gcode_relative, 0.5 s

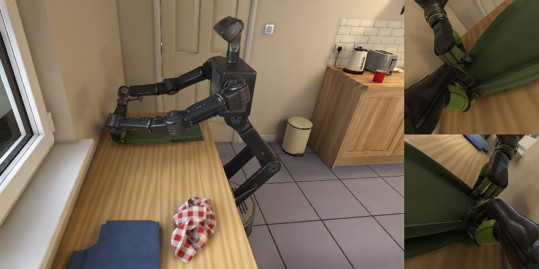R 604 -76 817, 2 10 -99, 16 98 11, 0, tips 17 47 120, 28 55 124, 4 56 123, -13 54 122, -28 56 110. L 602 52 818, 1 -12 -99, -12 99 -12, 0, tips 19 -46 120, 24 -61 126, 4 -59 125, -13 -54 122, -28 -56 110. Base. Camera 409 1270 1574, -17 -84 -51, -98 16 5

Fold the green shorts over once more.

T1 G91 G1 X-0.5 Y0.1 Z-0.2
T1 M100 (thumb) -0.2 2.5 -0.8
T1 M100 (index) -0.2 -0.5 0.9
T1 M100 (middle) 0.4 -2.0 0.2
T1 M100 (ring) 0.0 -2.1 0.0
T1 M100 (little) 0.9 -1.9 0.0
T2 G91 G1 X-0.3 Y0.1 Z0.2
T2 M100 (thumb) 0.1 -1.0 -0.3
T2 M100 (index) -0.2 1.9 -1.5
T2 M100 (ring) 0.0 1.1 0.0
T2 M100 (little) -0.1 1.3 0.0
